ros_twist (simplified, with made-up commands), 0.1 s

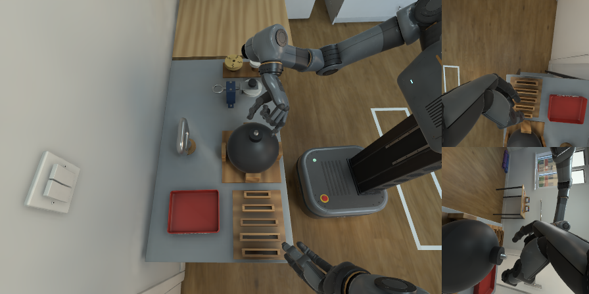R 589 17 215, 55 48 -69, -62 78 5, 43, tips 17 6 124, 27 87 125, 6 44 75, -13 40 67. L 575 359 234, 51 -65 -56, 36 -43 83, 20, tips 17 -29 124, 25 -65 125, 6 -65 124, -14 -65 121. Camera 707 340 774, 1 -42 -91, -100 6 -4

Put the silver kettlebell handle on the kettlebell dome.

right_twist: {linear: {x: -0.016, y: -0.012, z: 0.045}, angular: {x: 0.00, y: 0.00, z: 0.00}}
right_gripper: {position: 0.043}
right_thumb: {thumb_x: 0.000, thumb_y: 0.000, thumb_z: 0.000}
right_index: {index_x: 0.000, index_y: 0.000, index_z: 0.000}
right_middle: {middle_x: 0.000, middle_y: 0.000, middle_z: 0.000}
right_ring: {ring_x: 0.000, ring_y: 0.000, ring_z: 0.000}
left_twist: {linear: {x: 0.000, y: 0.000, z: 0.000}, angular: {x: 0.00, y: 0.00, z: 0.00}}
left_gripper: {position: 0.020}
left_thumb: {thumb_x: 0.000, thumb_y: 0.000, thumb_z: 0.000}
left_index: {index_x: 0.000, index_y: 0.000, index_z: 0.000}
left_middle: {middle_x: 0.000, middle_y: 0.000, middle_z: 0.000}
left_ring: {ring_x: 0.000, ring_y: 0.000, ring_z: 0.000}
